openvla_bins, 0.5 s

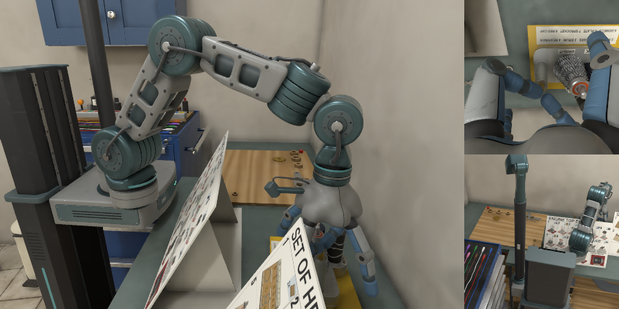R 166 190 527, 0 93 36, 78 -23 58, 3, tips 0 -10 127, 97 0 156, 0 12 128, -97 0 156. Base. Camera 1292, 0 -93 -36

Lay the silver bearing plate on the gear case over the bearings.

133 86 148 128 128 128 22 128 126 128 147 128 115 128 130 128 110 128 117 128 128 128
